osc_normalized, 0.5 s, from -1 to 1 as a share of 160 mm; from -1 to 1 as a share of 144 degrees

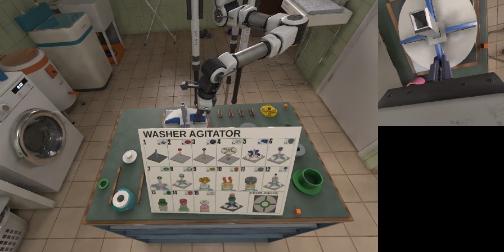R 731 -161 85, 0 -24 -97, -100 0 0, 5. Base. Camera 1216 -167 627, -62 -5 -78, 0 100 -7

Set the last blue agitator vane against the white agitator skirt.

[-0.001, -0.006, -0.106, 0.000, 0.000, 0.000, 1.00, 0.000, 0.000, 0.000]
